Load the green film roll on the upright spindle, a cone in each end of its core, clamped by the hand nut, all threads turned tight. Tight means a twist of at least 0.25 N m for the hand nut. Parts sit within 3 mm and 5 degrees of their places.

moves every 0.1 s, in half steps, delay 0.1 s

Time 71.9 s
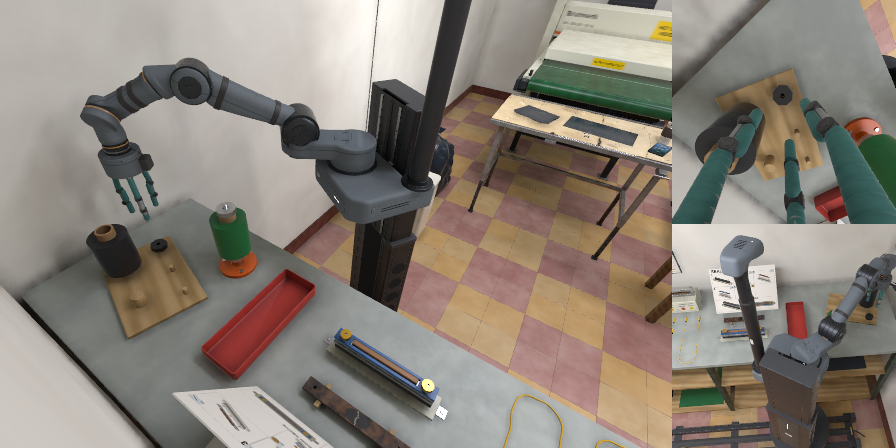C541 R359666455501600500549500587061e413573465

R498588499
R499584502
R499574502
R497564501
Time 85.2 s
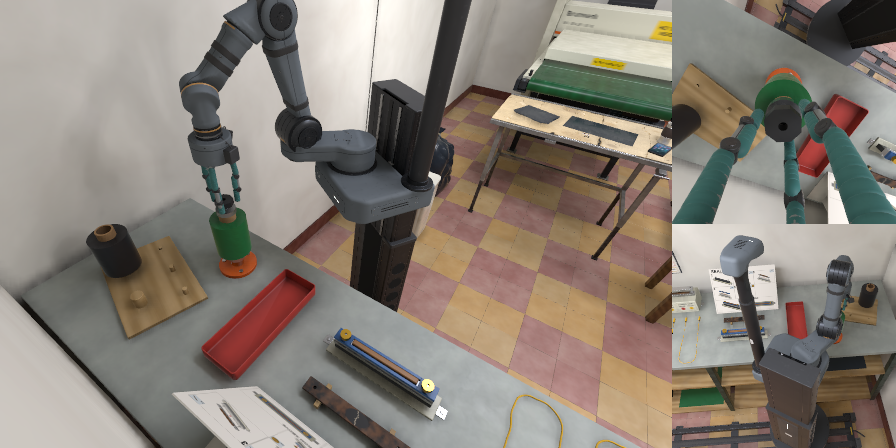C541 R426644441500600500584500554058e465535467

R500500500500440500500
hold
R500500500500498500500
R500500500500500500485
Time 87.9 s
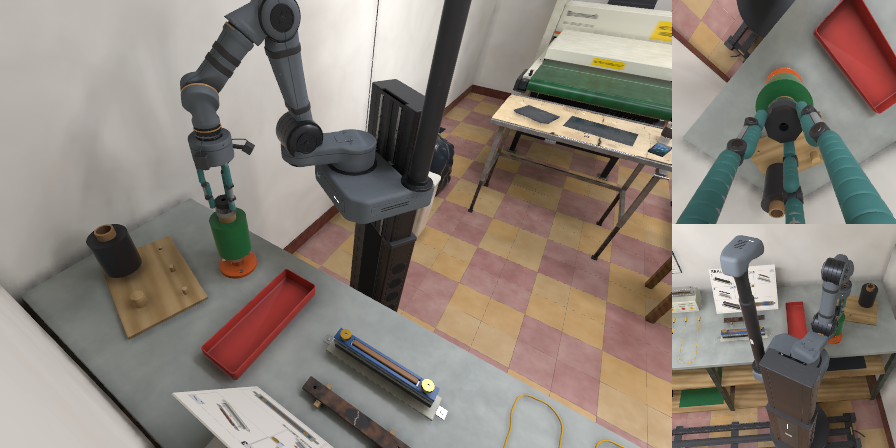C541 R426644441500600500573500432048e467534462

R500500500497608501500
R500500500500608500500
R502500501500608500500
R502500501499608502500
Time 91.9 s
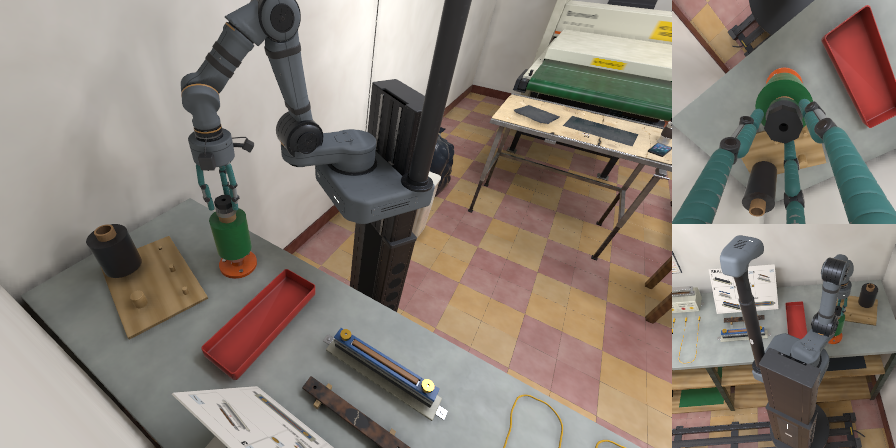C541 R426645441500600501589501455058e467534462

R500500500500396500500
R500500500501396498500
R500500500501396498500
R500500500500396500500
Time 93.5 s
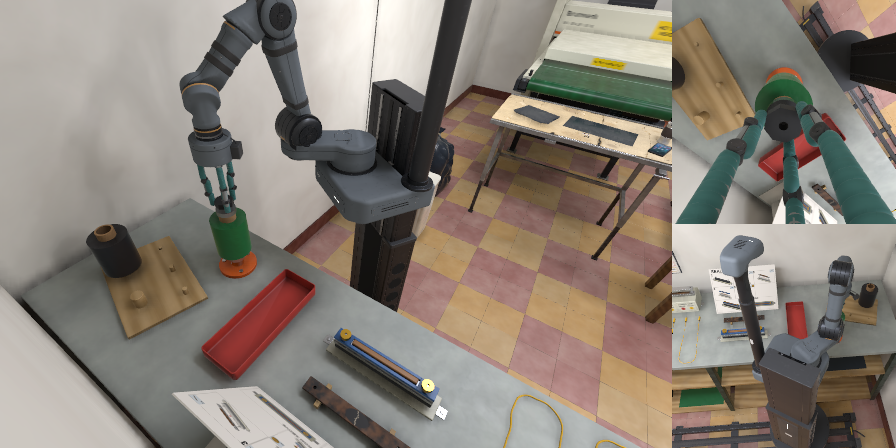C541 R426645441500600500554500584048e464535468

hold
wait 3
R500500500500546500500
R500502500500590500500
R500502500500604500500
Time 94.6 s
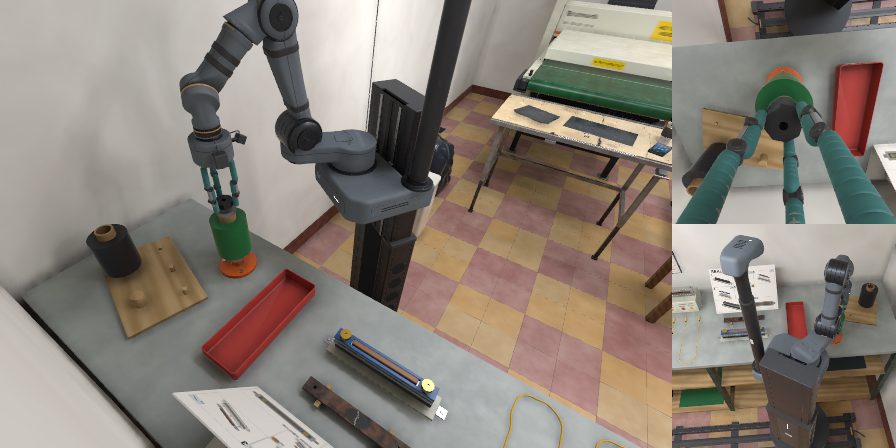C541 R426645441500600500600500496048e466535464

R502502501498606499500
R503502502498606499500
R503502502500606500500
R503502502500606500500
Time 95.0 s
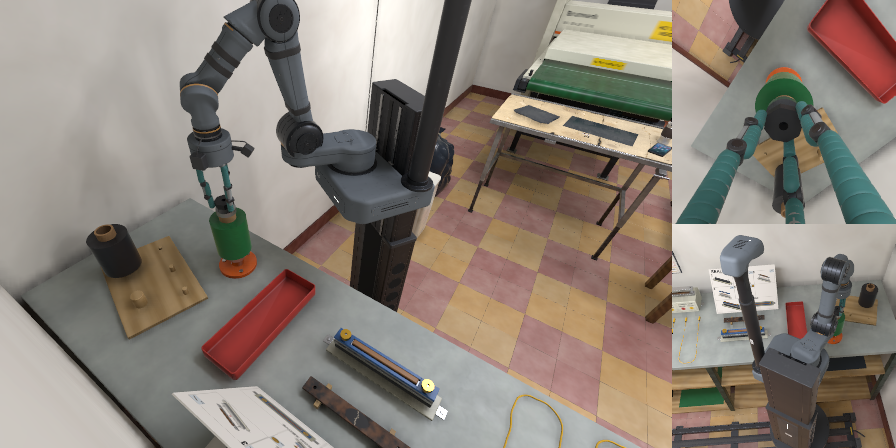C541 R425645441500600500566500425048e467534461

R504502500499606502500
R504500500499606502500
R504500500498606499500
R504500500498606499500
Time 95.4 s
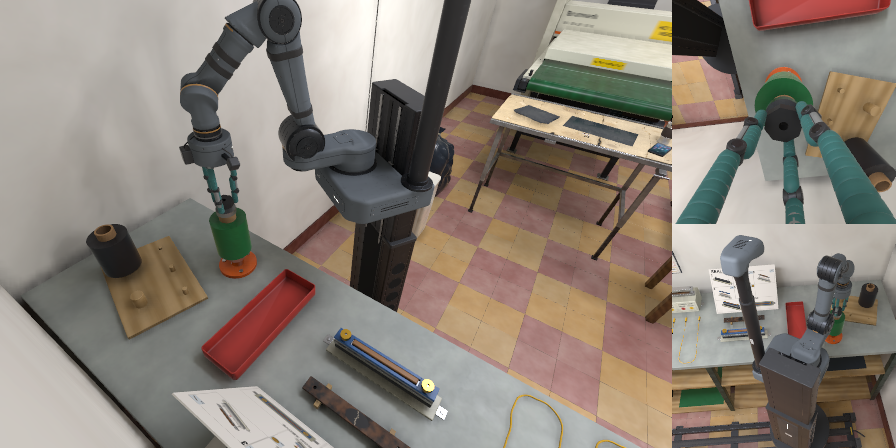C541 R425645441500600500491500400048e469534457

R504500500500606500500
R503500499500606500500
R503500499499606502500
R503500499499606502500
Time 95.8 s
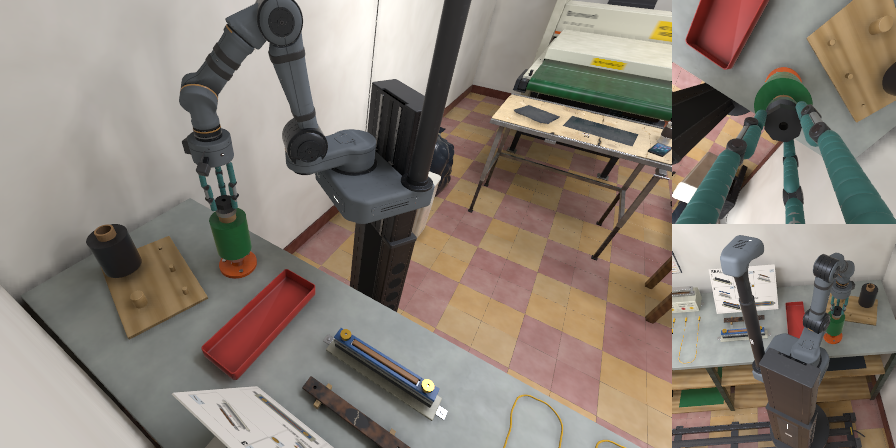C541 R426645442500600500422500438048e470535454

R503500499498606499500
R503502499498606499500
R503502499500606500500
R503502499499606502500
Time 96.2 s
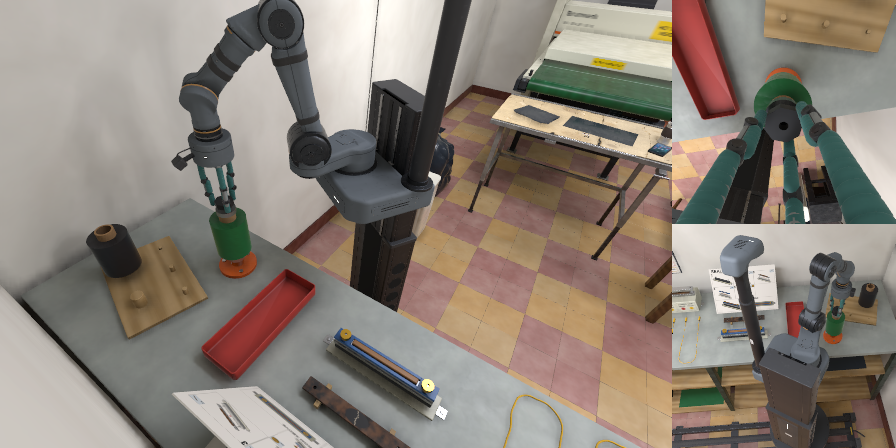C541 R426645442500600500401500514048e471535450

R501502498499606502500
R500502500500606500500
R500502500497598501510
R500502500499560502500
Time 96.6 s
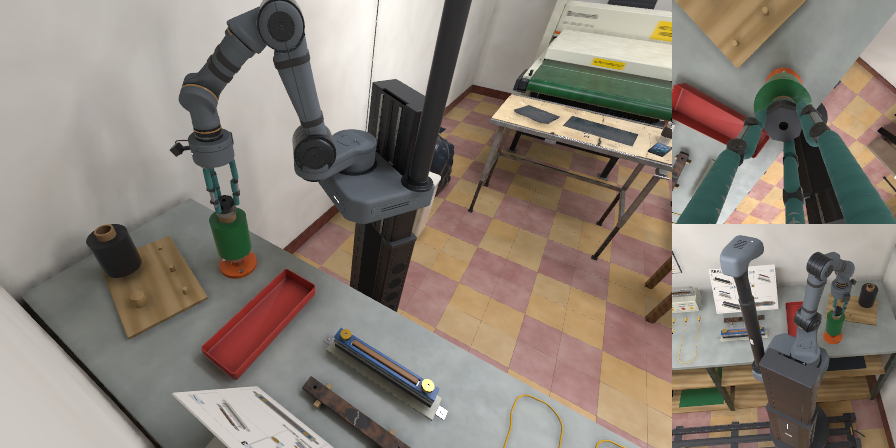C541 R426645441500600500441500581048e472535447

R500500500500522500500
hold
R500500500500492500500
R500500500500454500500
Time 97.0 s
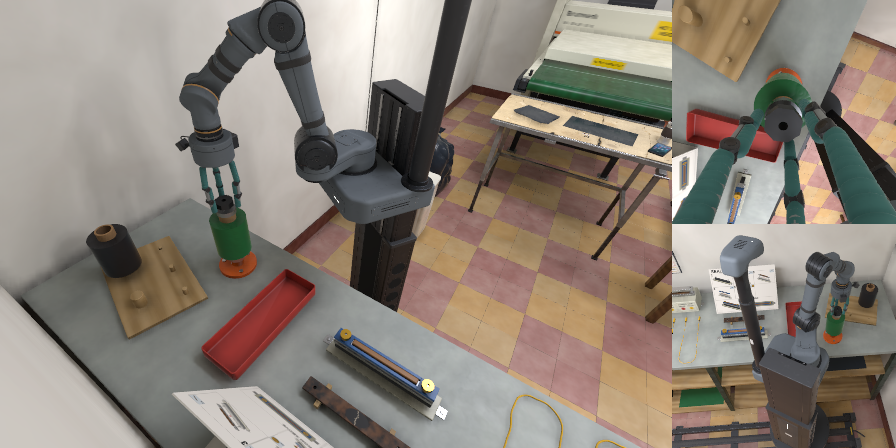C541 R426645441500600500456500590058e473535446

R500500500500414500500
R500500500500396500500
R498500499500394500500
R500500500500396500500
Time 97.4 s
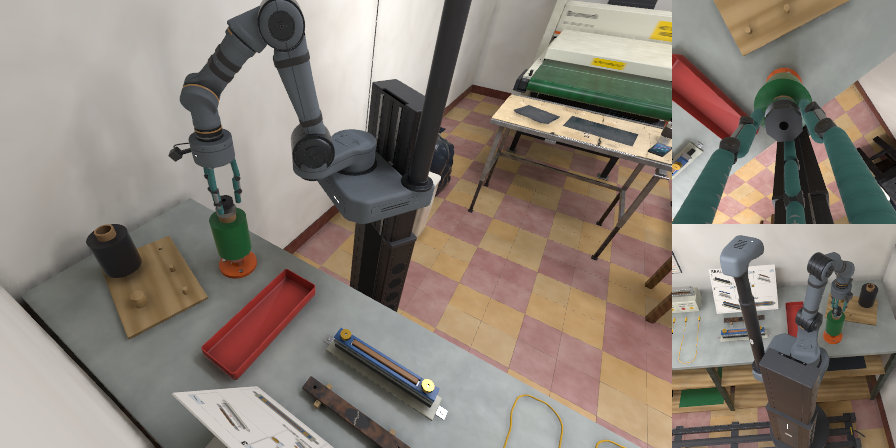C541 R426645441500600500411500546058e472535448

R500500500500396500500
R500500500500396500500
R500500500500396500500
R500500500500394500500
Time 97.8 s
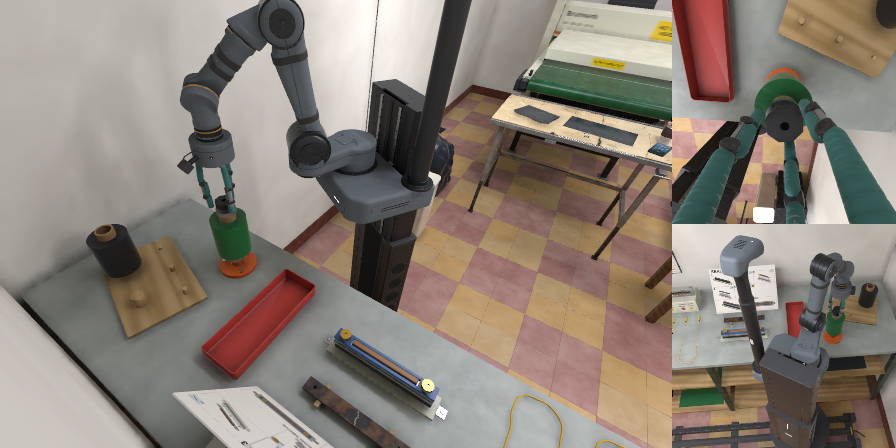C541 R426645441500600500405500469058e471535451

R500500500500394500500
R500500500500396500500
R500500500500396500500
R500500500501396498500
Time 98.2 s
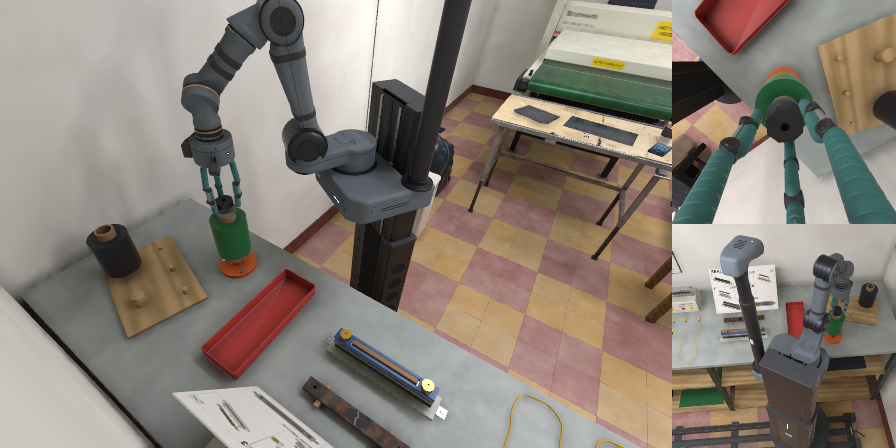C541 R426645441499600500457500410058e471534454

R500500500501396498500
R500500500500396500500
R500500500498394499500
R500500500498394499500
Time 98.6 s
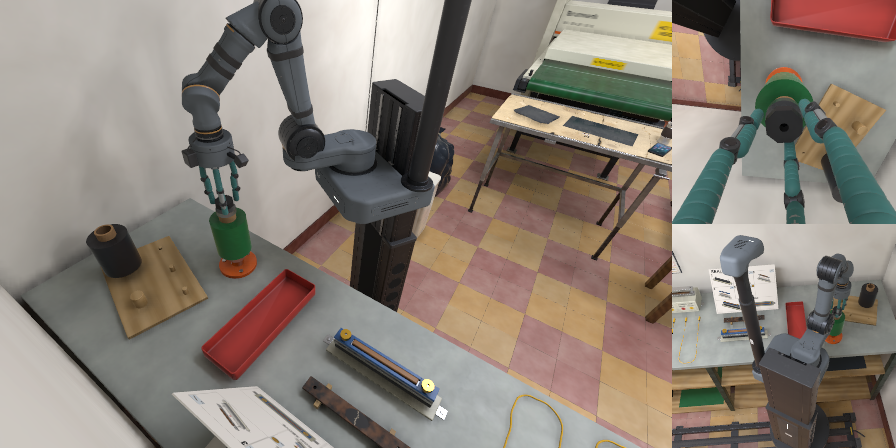C541 R426645441499600500536501407058e469534458

R500500500500396500500
R500500500500396500500
R500500500501396498500
R500500500501396498500
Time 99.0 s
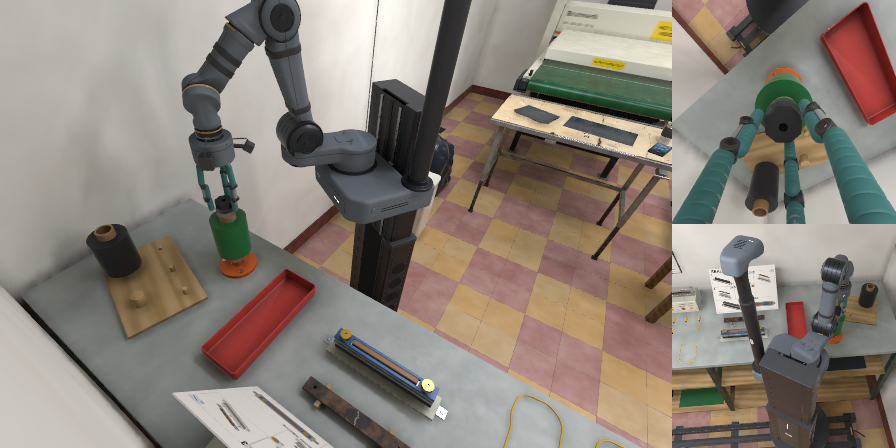C541 R426645441499600500588501452058e468534462

R500500500500396500500
R500500500500396500500
R500500500500396500500
R500500500500394500500
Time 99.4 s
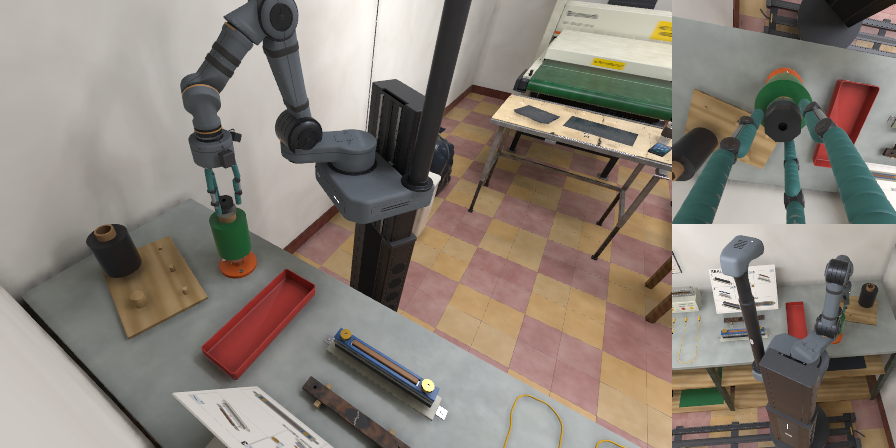C541 R426645441500600500592500539058e466535465

R500500500500402500500
R499500502500440500500
hold
hold
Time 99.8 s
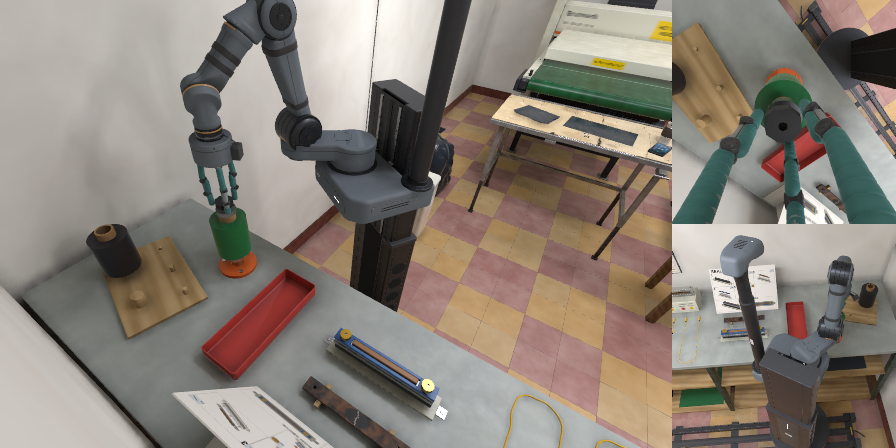C541 R426645442499600500556500583058e464535467

R501500498500500500485
hold
R500500500
hold
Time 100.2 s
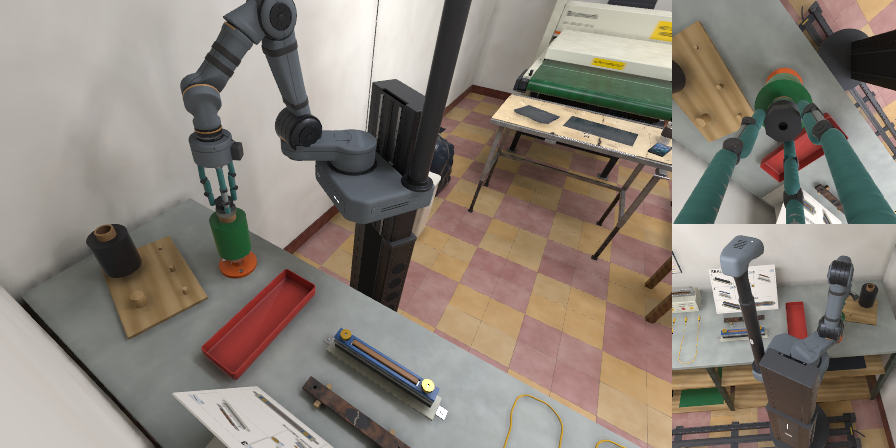C541 R426645441499600500556500583051e465535467

hold
hold
R503500499499502497493
R503500499499502497504
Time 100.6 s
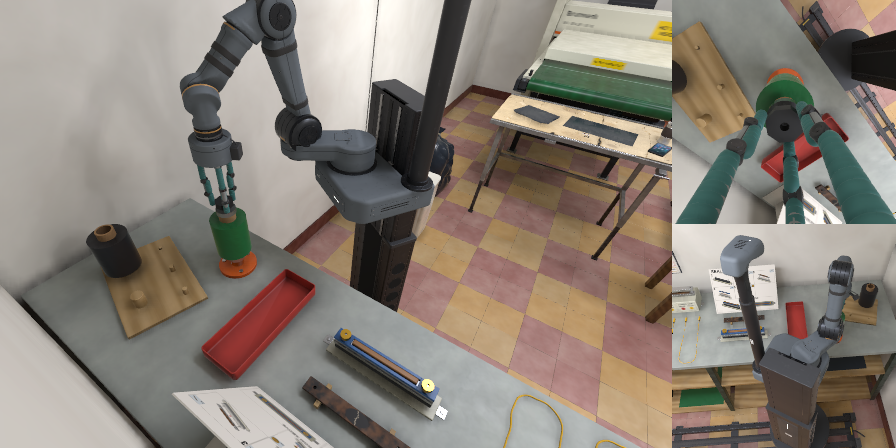C541 R425645442499600500556500583048e464535467

hold
hold
R504500498500500500500
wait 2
R503500499498544499500
R503502499498590499500
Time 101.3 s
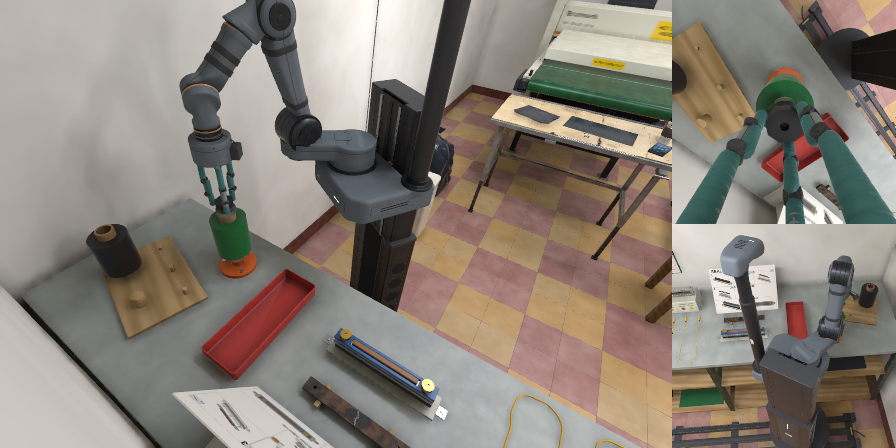C541 R425645442499600500556500583048e464535467

R504502498498606499500
R504502498498606499500
R504502498498606499500
R504502498498606499500
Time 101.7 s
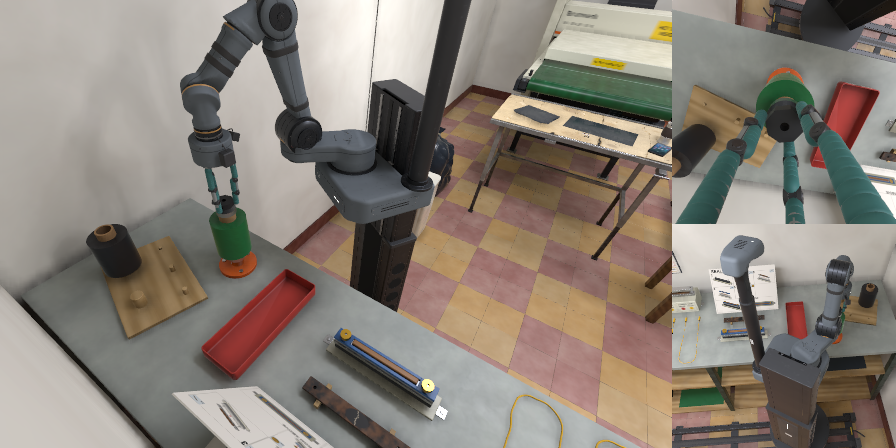C541 R425645442499600500594501534048e466535465

R504502498498606499500
R502502497498606499500
R502502497498606499500
R501502498497608501500
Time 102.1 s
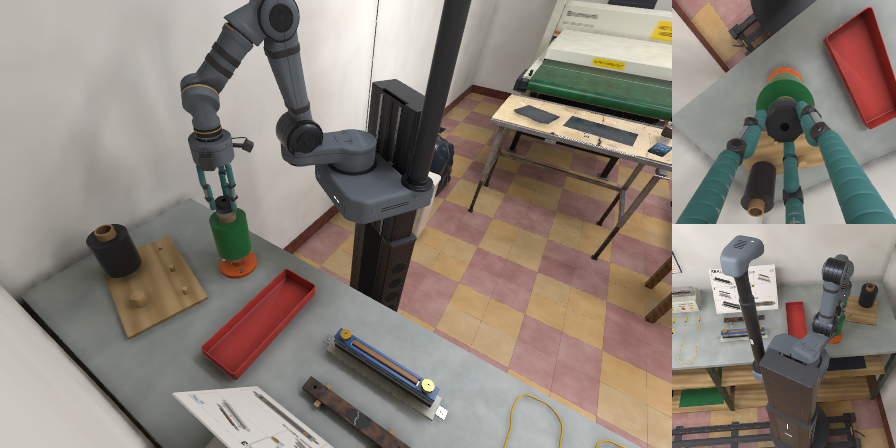C541 R426645442500600501590501456048e467535462

R501502498497608501500
R501502498497606501500
R501502498497606501500
R501500498497606501500
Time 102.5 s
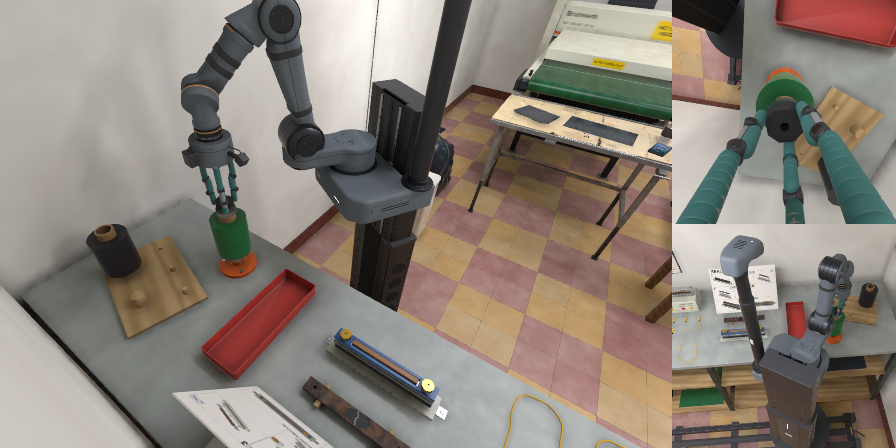C541 R426645442500600500521500402048e468534458

R500500500500606500500
R500502500500606500500
R500502500500606500500
R500502500500606500500
